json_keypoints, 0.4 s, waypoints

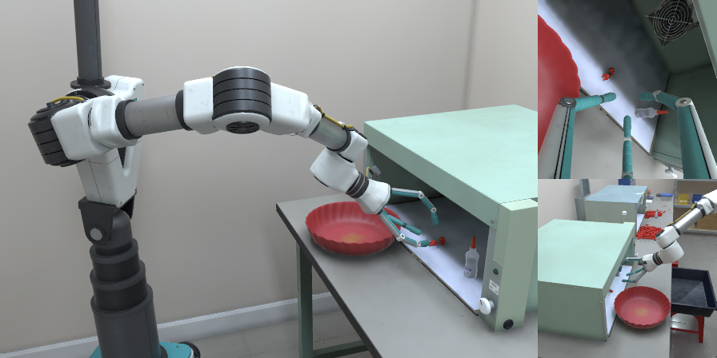R 784 85 83, 76 22 -62, 54 -74 40, 49, tips 0 -31 200, 27 15 199, -27 15 199. Camera 676 -1101 685, -21 91 -37, 98 21 -4
{"arm": {"points": [693.0, 59.3, 156.4, 765.3, 111.2, 68.8, 802.5, 59.5, 96.3], "thumb": [0.0, -31.3, 199.8], "index": [26.9, 15.4, 199.1], "middle": [-26.9, 15.5, 199.5]}}

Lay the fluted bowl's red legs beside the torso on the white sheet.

{"arm": {"points": [625.6, 3.9, 203.4, 686.0, 65.5, 113.0, 732.1, 20.3, 140.1], "thumb": [0.0, -31.3, 199.9], "index": [27.5, 16.0, 199.8], "middle": [-27.6, 15.6, 199.4]}}
